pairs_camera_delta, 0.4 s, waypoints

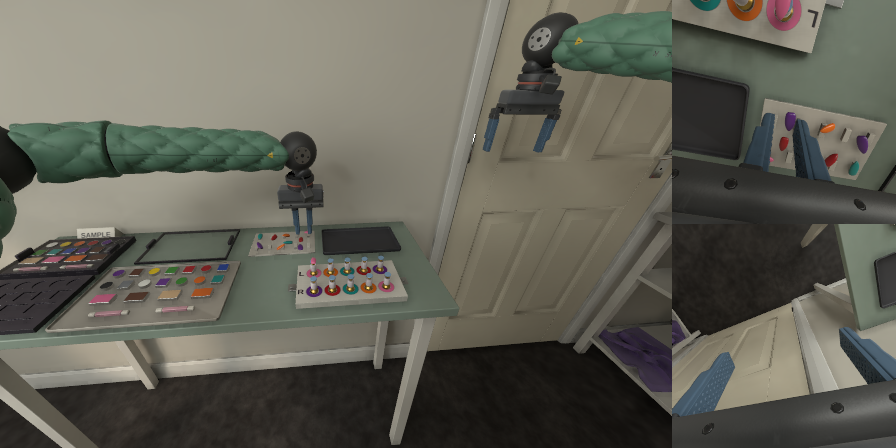R 430 -189 608, 0 87 49, -100 -3 6, 110. L -88 13 684, 0 87 49, -100 4 -7, 21. Camera 434, 0 -87 -49

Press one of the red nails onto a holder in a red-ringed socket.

R: position x=+0 y=+0 z=+0 rotation rx=+0.0 ry=-0.1 rz=+0.0 | L: position x=-20 y=-8 z=+69 rotation rx=+0.5 ry=+0.4 rz=+0.3
